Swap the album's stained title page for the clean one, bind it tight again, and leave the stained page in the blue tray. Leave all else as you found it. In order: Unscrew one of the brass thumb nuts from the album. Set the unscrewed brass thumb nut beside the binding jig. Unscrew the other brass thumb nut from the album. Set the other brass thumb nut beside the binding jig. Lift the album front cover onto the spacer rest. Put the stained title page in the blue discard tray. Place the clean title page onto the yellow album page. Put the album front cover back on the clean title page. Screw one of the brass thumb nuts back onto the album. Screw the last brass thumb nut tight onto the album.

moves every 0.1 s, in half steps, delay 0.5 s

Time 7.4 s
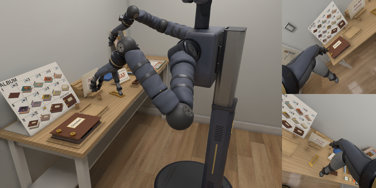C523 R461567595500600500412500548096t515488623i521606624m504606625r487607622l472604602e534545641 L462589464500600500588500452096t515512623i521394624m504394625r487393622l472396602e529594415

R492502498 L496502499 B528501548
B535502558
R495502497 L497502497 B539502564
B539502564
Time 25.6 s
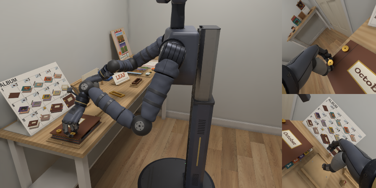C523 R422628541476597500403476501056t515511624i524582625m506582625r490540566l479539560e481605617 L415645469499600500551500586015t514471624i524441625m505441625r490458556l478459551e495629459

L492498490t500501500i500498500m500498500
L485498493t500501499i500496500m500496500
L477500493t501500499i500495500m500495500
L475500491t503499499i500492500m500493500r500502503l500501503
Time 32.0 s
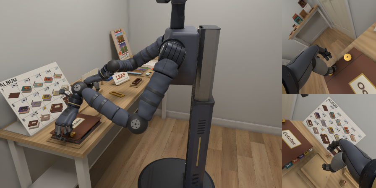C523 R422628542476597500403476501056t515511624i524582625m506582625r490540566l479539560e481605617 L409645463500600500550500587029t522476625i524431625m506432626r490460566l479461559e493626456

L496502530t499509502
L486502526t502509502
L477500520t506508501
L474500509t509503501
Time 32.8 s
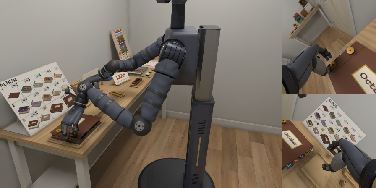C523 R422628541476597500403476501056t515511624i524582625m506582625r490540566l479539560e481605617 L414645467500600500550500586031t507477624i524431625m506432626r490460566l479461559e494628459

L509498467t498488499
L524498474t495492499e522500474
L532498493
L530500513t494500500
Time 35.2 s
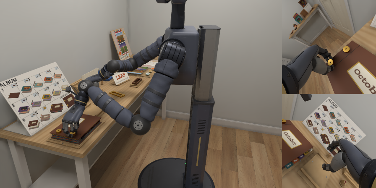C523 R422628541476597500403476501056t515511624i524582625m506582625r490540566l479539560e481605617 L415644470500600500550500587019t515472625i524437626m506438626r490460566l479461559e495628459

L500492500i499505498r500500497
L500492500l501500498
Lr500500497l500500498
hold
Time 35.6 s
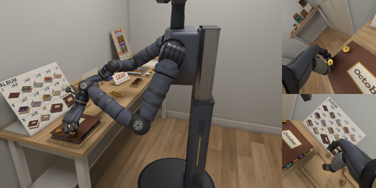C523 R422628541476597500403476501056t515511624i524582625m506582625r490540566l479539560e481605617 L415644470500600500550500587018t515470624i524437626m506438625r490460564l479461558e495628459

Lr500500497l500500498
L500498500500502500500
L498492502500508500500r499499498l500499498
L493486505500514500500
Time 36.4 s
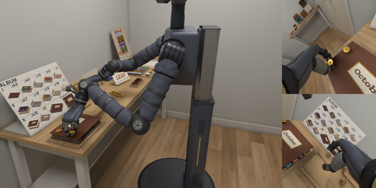C523 R422628541476597500403476501056t515511624i524582625m506582625r490540566l479539560e481605617 L415643470500600500552500585018t515470624i524438625m506438626r491460558l479460553e494628459

L431502553500536502500t500487497i499505499m500507498r500498499l500499499e460478514
L431502553500536502500t500486496i499506498m500507497
L432502551502536502500t501485496m500508497
L433504553502536500500i499507498
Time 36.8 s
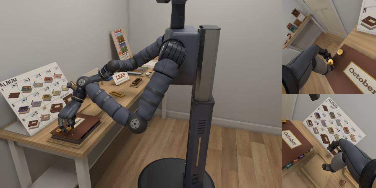C523 R422628541476597500403476501056t515511624i524582625m506582625r490540566l479539560e481605617 L407640476500600500569500572018t515470624i524438625m506438626r490459557l478459552e489625459

L434506551500536500500
L438510548500534502500
L456526533502534502500
L475544519502536502500
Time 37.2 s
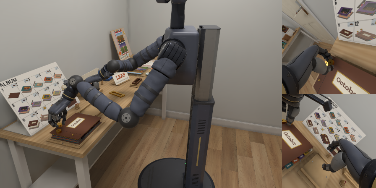C523 R422628541476597500403476501056t515511624i524582625m506582625r490540566l479539560e481605617 L392641487500600500586500550017t515470624i524438625m507438626r490457556l478458551e480620464

L490554506502530502500
L498552502502522500500
L500536500500512500500
L502518500t501495498i499503499m499503499
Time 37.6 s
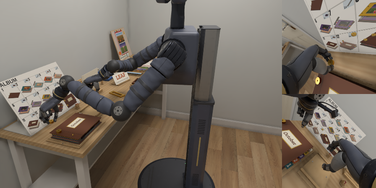C523 R422628541476597500403476501056t515511624i524582625m506582625r490540566l479539560e481605617 L379644497500600500597500526017t515470624i524438625m507438626r490457556l478458551e473616469

L502514500t500501501i500501500m500501500
L500514498t500506502i500498501m500499501r500500502l501501501
L502514498500500498500r500501503l501501503
L502516498t499505502l501501503
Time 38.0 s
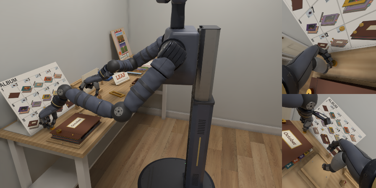C523 R422628541476597500403476501056t515511624i524582625m506582625r490540566l479539560e481605617 L377653498500600500600500509000t516456621i523444623m506446623r490457556l478458551e475617467

Lt499504502i500501500r500501502
Ll500501501
Lm500501500r500500501
Lt499503502
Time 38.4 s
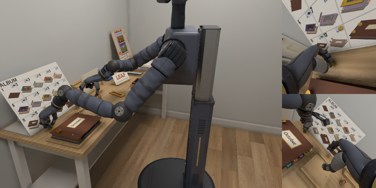C523 R422628541476597500403476501056t515511624i524582625m506582625r490540566l479539560e481605617 L377653498499600500600501508000t517457621i523443624m506445624r490457557l479459552e475617467

Lt499502502i500502500m500502500
Lt499501501r499500499
Lm500502499l500499499
L503514497t499508502i500496500m500495500r500500501l500500501
Lt498520503i501486501m500484501r500500503l500500503
L503510497t498528504i501482501m500476502r500500504
L504504499t498531504i500483501r500499503l501501504
L506484499t498530503i500490500r500500502
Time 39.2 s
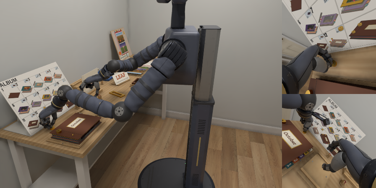C523 R422628541476597500403476501056t515511624i524582625m506582625r490540566l479539560e481605617 L377653498499600501600501508000t517455621i523444625m506447624r490458559l478460554e475617467

L507464497498502498500t498525501m500496500r500500502l501501502
L506452491500512500500t499508500l500500501
L511456486500526500500t500496500r500501501
L522460476500544500500t501492500
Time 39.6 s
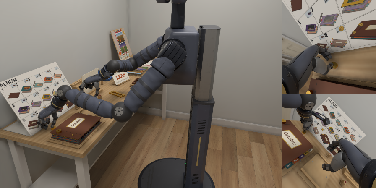C523 R422628541476597500403476501056t515511624i524582625m506582625r490540566l479539560e481605617 L377653498499600501600501508030t516471623i524427626m506425625r490458563l478460557e475617467

L527464469500556500500r500501501
L528476465500560500500t500497500r500501501
L528488467500560500500
L530494468500562498500
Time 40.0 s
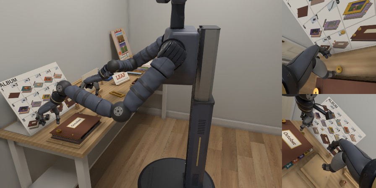C523 R422628541476597500403476501056t515511624i524582625m506582625r490540566l479539560e481605617 L379644496500600500600500498054t515491624i524422625m506421625r490458565l478461559e474615463

L530494468500562498500
L528494467502560500500
L528496467502560500500
L528496467500562498500
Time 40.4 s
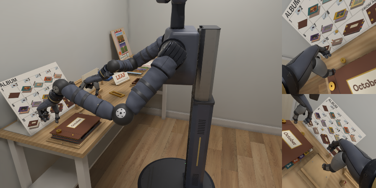C523 R422628541476597500403476501056t515511624i524582625m506582625r490540566l479539560e481605617 L385639489500600499590500456048t515485624i524422625m506421625r490460566l478461559e477611450

L527494469500560498500
L522496476500546500500
L514496483500530500500
L508498490498518500500
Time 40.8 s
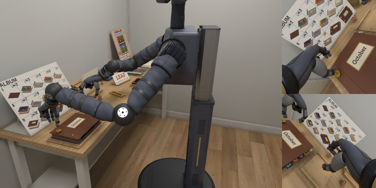C523 R422628541476597500403476501056t515511624i524582625m506582625r490540566l479539560e481605617 L391638482500600500561500421048t515485624i524422625m506421625r490460566l478461559e478607443

L503498497498508500500
L502500500
L502500500500502500500
hold
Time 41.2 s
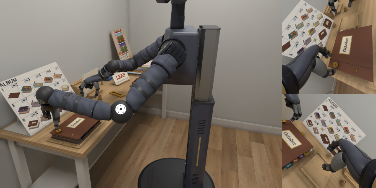C523 R422628541476597500403476501056t515511624i524582625m506582625r490540566l479539560e481605617 L396637477500600500530500405048t515485624i524422625m506421625r490460566l478461559e476603442

hold
L500500500
hold
hold
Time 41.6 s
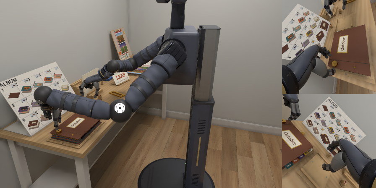C523 R422628541476597500403476501056t515511624i524582625m506582625r490540566l479539560e481605617 L396637476500600500525500403048t515485624i524422625m506421625r490460566l478461559e475602442

L500514502t500495500i500505500m500505500
L500528502
L500534502i500505500m500505500
L498532500t500496500i500505500m500505500
L498526500t500496500i500505500m500505500
L500518500t500496500i500505500m500505500
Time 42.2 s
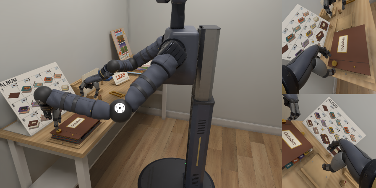C523 R422628541476597500403476501056t515511624i524582625m506582625r490540566l479539560e481605617 L396638476500600500525500403046t515484624i524423626m506422625r490460566l478461559e475602442

Lt500496500i500506500m500505500
Lt500496500i500505500m500505500
Lt500495500i500506500m500505500
Lt500495500i500506500m500505500
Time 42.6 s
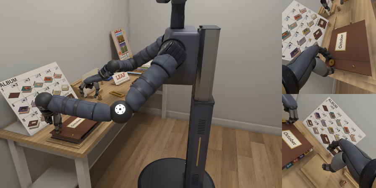C523 R422628541476597500403476501056t515511624i524582625m506582625r490540566l479539560e481605617 L396645476500600500525500403034t515478624i524430626m506429626r490460566l478461559e476604444

Lt500495500i500507500m500505500
Lt499500500i500508500m500506500
Lt500494498i499505498m500503498
L502506498500492498500t501482494i498510496m500507496r500500498l501500498
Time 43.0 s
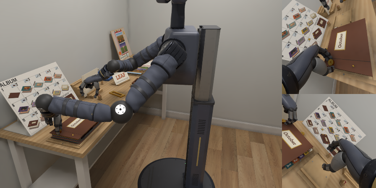C523 R422628541476597500403476501056t515511624i524582625m506582625r490540566l479539560e481605617 L396645477500600500525500403024t515474625i524435626m506435626r490460566l478461559e476605444

L501506496498456498500t503470489i497514494m499511494r500500497
L501504496498418500500t504467487i497516494m499513494l501500497
L501504496498398502500m499514494r500500497
L500504498500394500500t506470488m500514493r500500497l501500498
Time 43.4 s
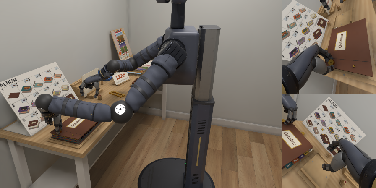C523 R422628542476597500403476501056t515511624i524582625m506582625r490540566l479539560e481605617 L396645477500600500525500403019t515473625i525438627m506440626r490460566l478461559e476605444

L498504498500394500500i496516494l500500498
L498504500500396500500r500500497l500500498
L500504500498396500500e505544552
L500504500498394500500i497516494r500499497l500499498
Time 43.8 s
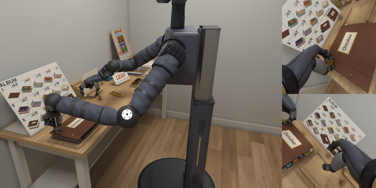C523 R422628541476597500403476501056t515511624i524582625m506582625r490540566l479539560e481605617 L396645477500600500570499428015t513470624i525439626m506439625r490460563l479461557e486610439

L498504500498392500500
L498504500498394500500
L498504500500394500500t507469487r500499498l500499498
L498504500500402500500
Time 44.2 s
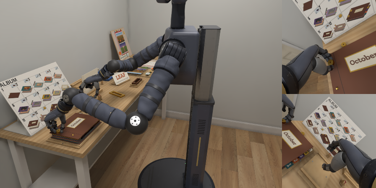C523 R422628541476597500403476501056t515511624i524582625m506582625r490540566l479539560e481605617 L396645477500600500600500497016t514470624i524439626m507439625r490460560l479461554e491618444

L500502500498438500500
L500502500498476500500t508469487i497515494r499499499l500499499
hold
hold
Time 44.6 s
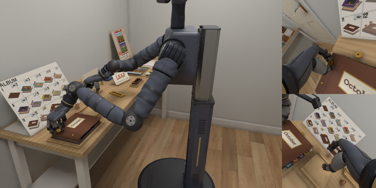C523 R422628541476597500403476501056t515511624i524582625m506582625r490540566l479539560e481605617 L396645476500600501572500569016t513470624i524440625m507440625r490459557l478459552e484623462

hold
hold
L495502497t505476492i498512496m499511496r500499500
L493502492t502492498i499504499m500504499
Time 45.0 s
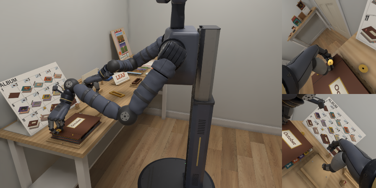C523 R422628541476597500403476501056t515511624i524582625m506582625r490540566l479539560e481605617 L396645476500600500550500586016t514470624i524440625m507439625r490458556l478458551e481623469

L492500490t500501500i500499500m500499500r500501500
L490500490t500501500i500497500m500497500r500501500
L483500492t501500499i500495500m500495500
L477500493t502500499i500494500m500494500
L475500491500500500500i500494500m500494500r500501502l500502504
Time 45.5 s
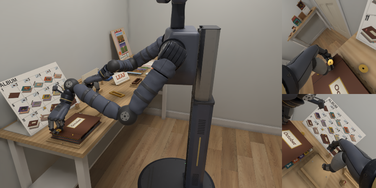C523 R422628541476597500403476501056t515511624i524582625m506582625r490540566l479539560e481605617 L396645476500600500550500586016t514471624i524440625m506440625r490457556l478458551e480622469

L479500483t503494499r500501506l500501503
L485500474t503491499i500498500r500501505l501502506e493490484
L493498466t501489499l501501502
L510498465t498489499r500500505l500500502
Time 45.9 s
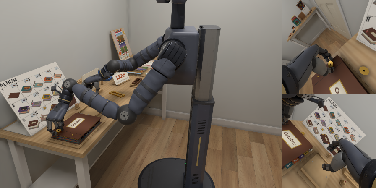C523 R422628541476597500403476501056t515511624i524582625m506582625r490540566l479539560e481605617 L394645475500600500550500586029t512480625i524436625m506437625r490458556l478458550e478621470

L525500471t495491499l500500502
L533500489t493496499r500500504
L532500511t493500500
L519500525t496504501l501500502
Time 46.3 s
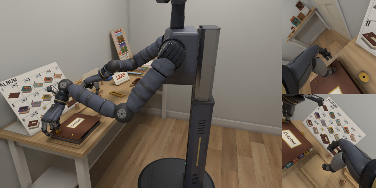C523 R422628542476597500403476501056t515511624i524582625m506582625r490540566l479539560e481605617 L390645472500600500550500586034t520481625i524432625m506432625r490460561l478460555e477619468

L505502532t498507501
L495502532t500509502
L486502528t503510502
L477500520t507509502
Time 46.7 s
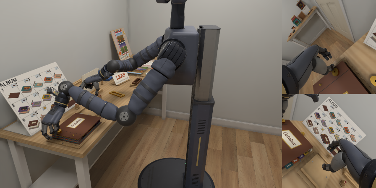C523 R422628541476597500403476501056t515511624i524582625m506582625r490540566l479539560e481605617 L395645468500600500550500587021t516467623i524432625m506432625r490460566l478460558e481622465

L472500508t511504501
L472500496t511499501l500501500
L477500483t509495500
L486500472t506493500
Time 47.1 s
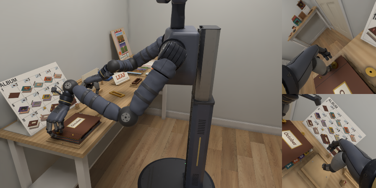C523 R422628541476597500403476501056t515511624i524582625m506582625r490540566l479539560e481605617 L397645473500600500550500586026t507472623i524432625m506432625r490460566l479460559e480622468

L493500466t503491499
L507498467t499490499
L522500472t496491499
L533500491t494495499
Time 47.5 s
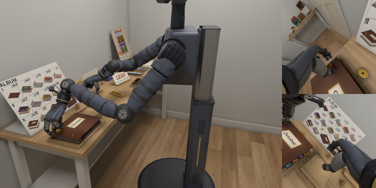C523 R422628542476597500403476501056t515511624i524582625m506582625r490540566l479539560e481605617 L392645475500600500551500586037t515483625i524432625m506432625r490460566l479461559e477620469

L534502512t492500500
L521502525t492505501
L507502532t493508501e498502510
L495502534t497511502e489496512
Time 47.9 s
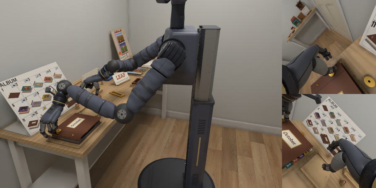C523 R421628542476597500403476501056t515511624i524582625m506582625r490540566l479539560e481605617 L391645469500600500550500586027t524474624i524432625m506432625r490460566l479461559e479620466

L489502532t501514503
R500500502 L493500531t506513503
L500500527t510508502
Lt508503501
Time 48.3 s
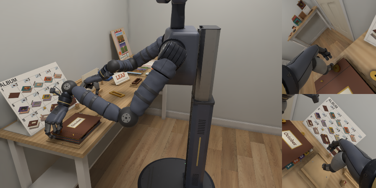C523 R422628541476597500403476501056t515511624i524582625m506582625r490540566l479539560e481605617 L397645470500600500550500587018t513465622i524432625m506432625r490460566l479461559e481622466

R500500498
Lt504500500
Lt503499500
L498500500t502498499
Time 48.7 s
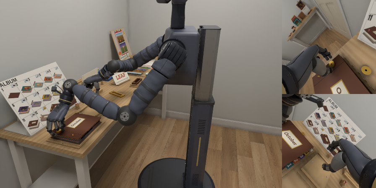C523 R422628541476597500403476501056t515511624i524582625m506582625r490540566l479539560e481605617 L396645476500600500551500586032t511478625i524432625m506432625r490460566l479461559e480622469

L496500491t501497499
L493500484t500496499
L486500489t498497500
L479500493t498497500
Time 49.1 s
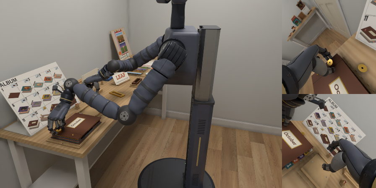C523 R422628541476597500403476501056t515511624i524582625m506582625r490540566l479539560e481605617 L396645477500600500551500586033t516480625i524432625m506432625r490460566l479461559e480622469

L477500491t499495500
L479500483t500492499
L485500474t500490499
L495500466t499488498
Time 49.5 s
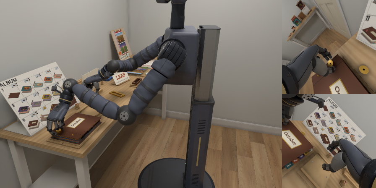C523 R422628541476597500403476501056t515511624i524582625m506582625r490540566l479539560e481605617 L395645475500600500550500586032t517479624i524432625m506432625r490460566l479461559e479621469

L512500464t496488498
L527500471t494492498
L534500493t493498499
L530500513t497503501
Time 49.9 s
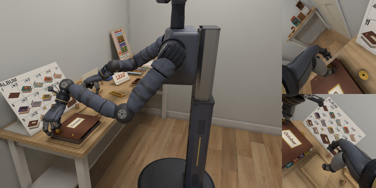C523 R422628542476597500403476501056t515511624i524582625m506582625r490540566l479539560e481605617 L391645474500600500551500586035t517482625i524432625m506432625r490460566l479461559e477619469

L517500524t500505501
L504502529t502507502
R500500502 L493502531t503508502
L486500528t505508502
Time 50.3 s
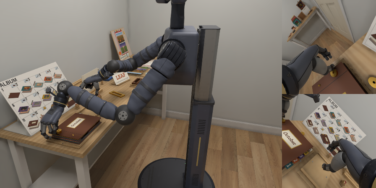C523 R422628541476597500403476501056t515511624i524582625m506582625r490540566l479539560e481605617 L394645467500600500550500587022t515469623i524432625m506432625r490460566l479461559e481621465

L477500520t508506501
L474500509t509501500
L475500494t509497500
L480500481t506494499
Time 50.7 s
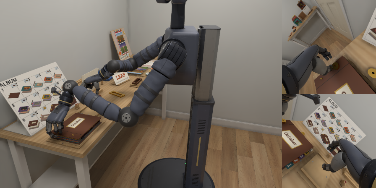C523 R422628541476597500403476501056t515511624i524582625m506582625r490540566l479539560e481605617 L397645472500600500550500587024t510471623i524432625m506432625r490460566l479461559e481622467

R501500496 L487500473t502493499
R500500498 L495500468t499492499
L509498469t496492499
L524500474
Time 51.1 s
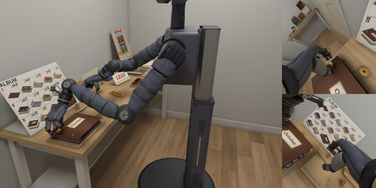C523 R422628542476597500403476501056t515511624i524582625m506582625r490540566l479539560e481605617 L393645475500600500551500586035t516482625i524432625m506432625r490460566l479461559e478620470

L532500493t492497500e523510478
L534502513t492501500
L523502525t493505501
L507504532t496508501
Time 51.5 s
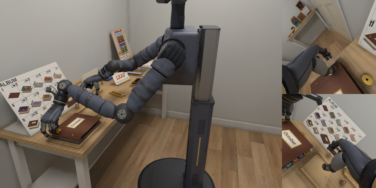C523 R422628542476597500403476501056t515511624i524582625m506582625r490540566l479539560e481605617 L390645470500600500550500586029t523476624i524432625m506432625r490460566l479461559e478620467

L495502532t499509502
R500500502 L486502528t502509502
L477500520t505507502
L474500509t508503501
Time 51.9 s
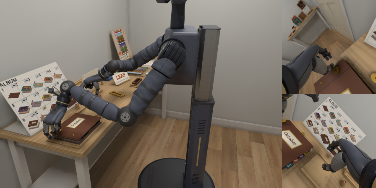C523 R422628541476597500403476501056t515511624i524582625m506582625r490540566l479539560e481605617 L397645469500600500550500587020t515466623i524432625m506432625r490460566l479461559e482622465

L475500493t510498501
R498500498 L479500483t509494500
L485500474t507491499
L493500468t503488499
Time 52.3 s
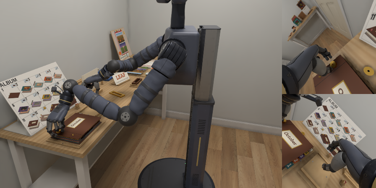C523 R422628541476597500403476501056t515511624i524582625m506582625r490540566l479539560e481605617 L396645474500600500550500586031t507478624i524432625m506432625r490460566l479461559e479621468

L507500467t499487498
L524500473t496490498
L533500489t493493499
L532500511t492499500
